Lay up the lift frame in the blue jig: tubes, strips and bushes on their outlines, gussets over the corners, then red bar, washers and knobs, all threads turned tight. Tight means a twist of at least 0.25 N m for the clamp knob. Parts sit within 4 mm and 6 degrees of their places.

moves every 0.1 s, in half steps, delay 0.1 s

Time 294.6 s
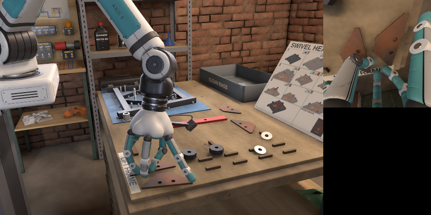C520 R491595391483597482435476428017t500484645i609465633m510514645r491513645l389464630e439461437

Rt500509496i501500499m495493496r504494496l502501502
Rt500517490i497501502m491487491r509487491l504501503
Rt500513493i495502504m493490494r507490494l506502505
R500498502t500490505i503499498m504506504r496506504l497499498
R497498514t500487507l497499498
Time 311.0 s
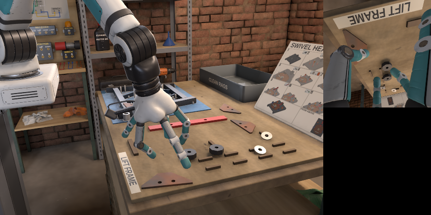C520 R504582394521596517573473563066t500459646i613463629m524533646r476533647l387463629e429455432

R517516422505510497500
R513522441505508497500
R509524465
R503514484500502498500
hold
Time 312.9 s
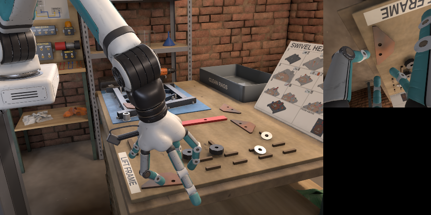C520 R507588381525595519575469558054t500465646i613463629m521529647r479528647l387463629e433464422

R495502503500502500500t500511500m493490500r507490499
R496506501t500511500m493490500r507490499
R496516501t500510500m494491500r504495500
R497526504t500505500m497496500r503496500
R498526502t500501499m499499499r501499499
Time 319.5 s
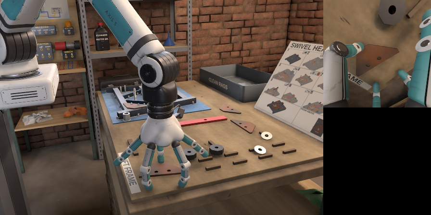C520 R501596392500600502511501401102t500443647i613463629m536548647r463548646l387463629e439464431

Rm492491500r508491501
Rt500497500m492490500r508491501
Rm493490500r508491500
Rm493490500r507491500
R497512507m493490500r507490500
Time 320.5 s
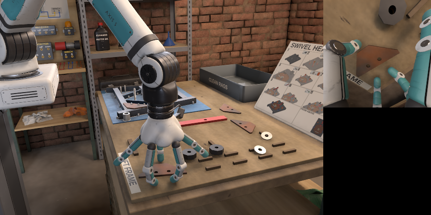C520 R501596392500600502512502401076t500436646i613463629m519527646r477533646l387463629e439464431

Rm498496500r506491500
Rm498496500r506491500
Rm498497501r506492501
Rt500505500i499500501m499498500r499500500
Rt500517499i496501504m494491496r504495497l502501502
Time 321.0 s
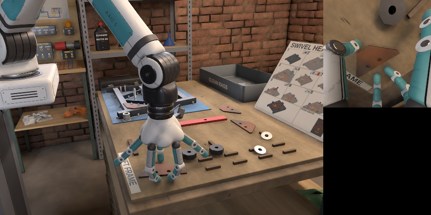C520 R501597392500600503512503401060t500436646i613463629m514520646r484522646l387463629e439464431

Rt500530495i494502505m489484490r509487492l505502504
Rt500535491i494502505m485479486r514480488l507502506
Rt500524493i494502505m490485491r510485492l506502505
Rt500519495i494502505m491484492r507489496l506502505
Ri494502505m492484492l506502505
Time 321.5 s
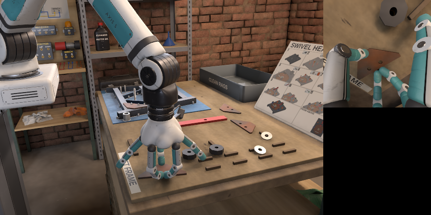C520 R501597393500600505512505401031t500457644i605466636m505512642r492512641l395466636e440464431

Rt500518494i494502504r506490494l506502504
Ri495501503m492485490r506490493
Rt500521493i496501502m492485489r507490493l502500501
Ri495502503m492484488r507490492l504501502
Rt500522492i495502503m491484488r508489492l505502503
R498506502t500523491i495502503m491483487r508489491
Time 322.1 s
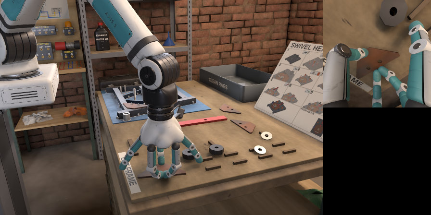C520 R501597393500600505512505401030t500456645i596469642m505511643r492511641l403468641e439464431

R498496502t500524491i496501502r508488491l505502503
R496484501
R497462504i497501501l503501502
R496444509
R491434525498496500500
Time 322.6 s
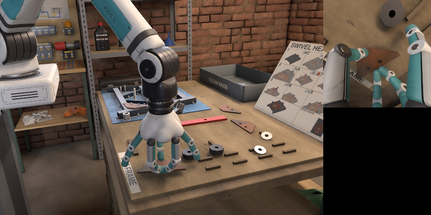C520 R501592393500600504512504401030t500457645i591470644m505511643r493511642l408470644e438462432

R485434544500494500500
R482442562500492500500
R478456575500490500500
R476468585500488500500
R475476591500488500500
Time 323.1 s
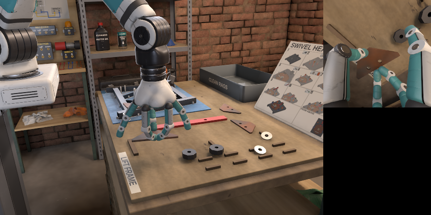C520 R497578409500600504519504402030t500457645i590471645m505511643r493511642l409470645e429451442

R472482594502486500500
R471488596502486500500
R471492598500486500500
R470494602500486500500
R470496604502486500500
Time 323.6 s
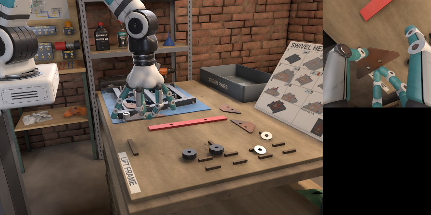C520 R488574439499600503533503406030t500457645i590471645m505511643r493511642l409471645e418441458

R472498603502486500500
R472498603502486502500
R470498602502486502500
R470498602502486500500
R470498604502486500500
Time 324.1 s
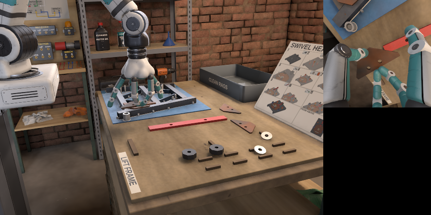C520 R481574465498600502544503410030t500457645i590471645m505511643r493511642l409471645e412439465

R470500604502486500500
R472498603502486500500
R472498603502486500500
R472498603502484500500
R472498603502484500500
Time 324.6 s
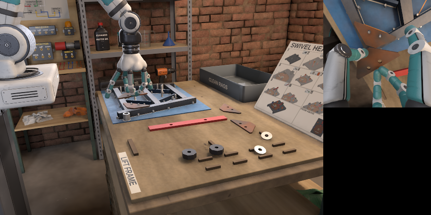C520 R473574494498600502556503417030t500457645i590471645m505511643r493511642l409470645e408438473

R472498605502486500500
R472498605504486501500
R472498603504486501500
R474498603502486500500
R474498603502486500500
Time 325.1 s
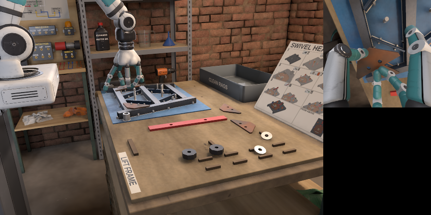C520 R464575526498600502568503427030t500457645i590471645m505511643r493511642l409471645e408439484

R472498603502486500500
R473500601502486502500
R475502599502486502500
R476504595502486500500
R474506593502488500500
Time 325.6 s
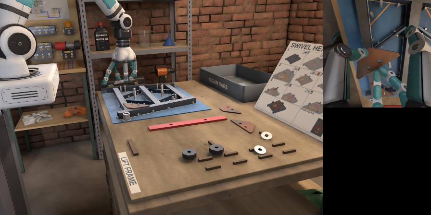C520 R457576554497600501578503437030t500457645i590471645m505511643r493511642l409471645e410443497

R475508589504488501500
R476514585504488501500
R479520577502488500500
R486528554502492500500
R490530531502496500500
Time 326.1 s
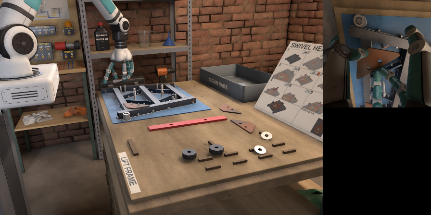C520 R451580575496600502584504445030t500457645i590471645m505511643r493511642l409470645e411449508

R493518513
R498504502
hold
hold
hold
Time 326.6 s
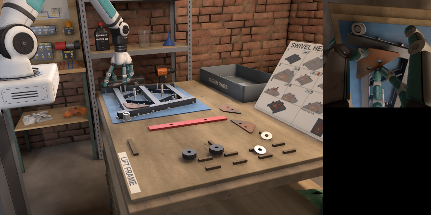C520 R450584578496600502584504446030t500457645i590471645m505511643r493511642l409471645e413452513

hold
R501496496
hold
R499496496
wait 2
R504504499502498498500
R506510501503496496500
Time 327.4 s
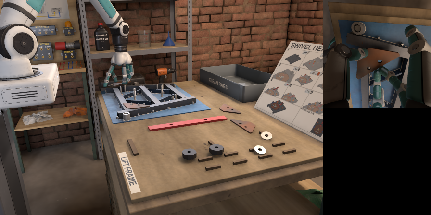C520 R450584578496600502584504446030t500457645i590471645m505511643r493511642l409471645e413452513

R504512501503496496500
R502512500
R500516498
R498516498
hold
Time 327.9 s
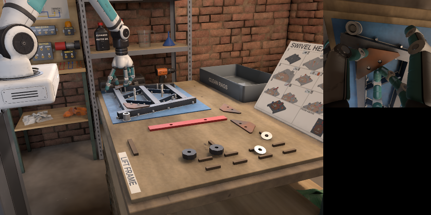C520 R452588578498600504585504448030t500457645i590471645m505511643r493511642l409471645e414454514

R499500496
hold
hold
Rt500522493i501500499m493486490r506491493l497499498
Rt500514497i510497495m503500498r497503500l490497494
Rt500506501i518494489m514515503r487517505l482494487
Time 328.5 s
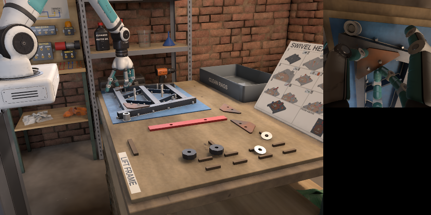C520 R452590578498600504585504448030t500457645i590471644m505511643r493511642l407470644e414454515

Rt500502502i517494489m515517503r483521505l484495488
R501500496i512496491m518522503r486519504l487496489
R501502496498498498500i508497493m510513502
hold
Rt500503500i503499497r499501500
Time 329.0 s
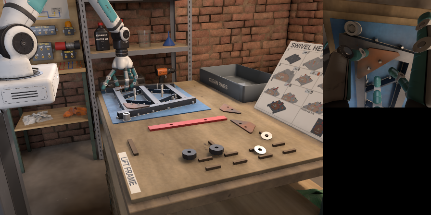C520 R452589578498600504586504448065t500457647i610464632m523531646r477532646l389464630e414454515

hold
R499500496t500503500
R501480494t500503500
R506460489
R526460468
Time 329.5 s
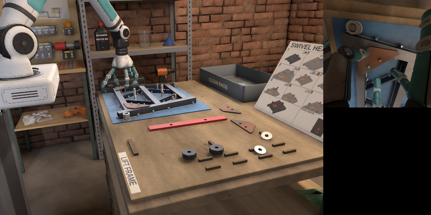C520 R453585578498600504586503449065t500460647i613463629m524533647r476533646l387464629e413452512

R547472448499496496500t500499500
R561484436497494493500
R564490433497494493500
R564492429497494493500
R567494425497494493500
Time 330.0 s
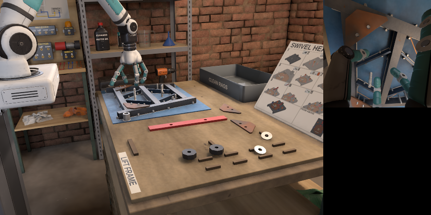C520 R469581561503600502588498453066t500459647i613463629m524533647r476533646l387464629e417449504

R571496424497494493500
R571496424497494493500
R572496422497494493500
R574498420497494493500
R574498420497494493500
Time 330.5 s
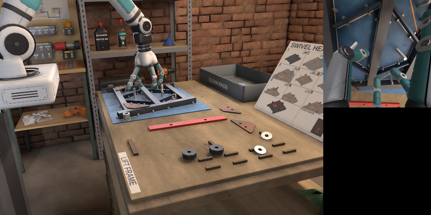C520 R488580542508600501590493458066t500459647i613463629m524533647r476533646l387464629e422448497

R574498420498494491500
R574498420496494491500
R574498420495494493500
R574498420497494493500
R574498420497494493500
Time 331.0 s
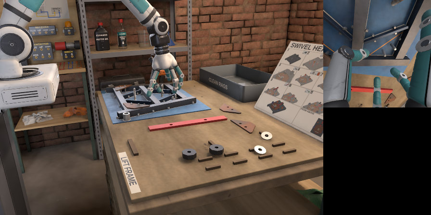C520 R511580518514599499592486464066t500459647i613463629m524533647r476533646l387464629e432451488

R574498420495494493500
R574498420495494493500
R574498420497496493500
R574496420498494491500
R572498422496494491500
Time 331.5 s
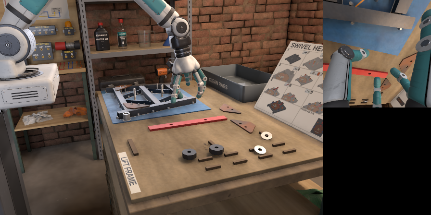C520 R531580499519598497593481469066t500459647i613463629m524533647r476533646l387464629e439455482

R572498422495494493500
R571500424497494493500
R569502426497494493500
R567504427495496493500
R564508431495496493500
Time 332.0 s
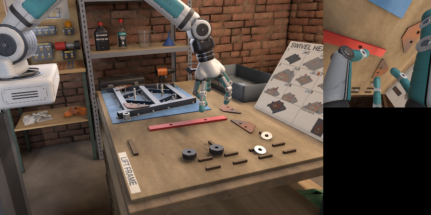C520 R551581478525597495594474476066t500459647i613463629m524533647r476533646l387464629e449463474

R561512434497494493500
R559516438497496495500
R544524453497498495500
R526526470
R511514486498498498500
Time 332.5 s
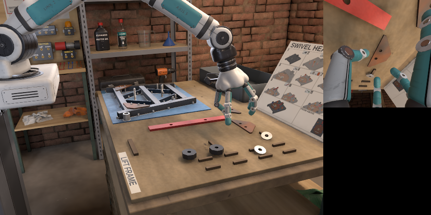C520 R566586462529595494593470480066t500459647i613463629m524533647r476533646l387464629e459475467

hold
R498498502
hold
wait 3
R496498501
hold
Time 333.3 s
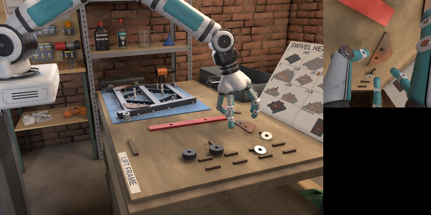C520 R567588461530595493593469481066t500459647i613463629m524533647r476533646l387464629e460477466

hold
hold
R500500500t500505499m497497499r502498500
Rt500508499m495494499r504495500
R498502500t500511500m494491500r506492500
Rt500511500m494490500r506491500
